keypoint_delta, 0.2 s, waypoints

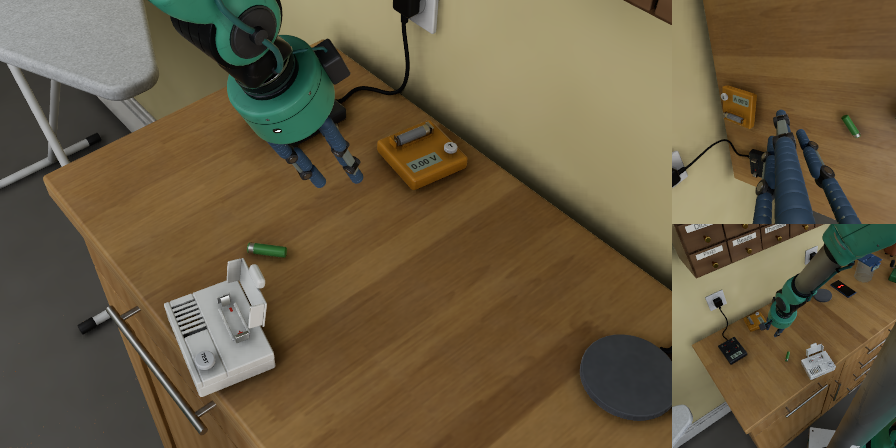R -19 698 730, 32 91 26, -6 30 -95, 40. Camera 791, -2 74 67, 100 3 0

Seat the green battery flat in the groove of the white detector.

R469504480518497491478505504
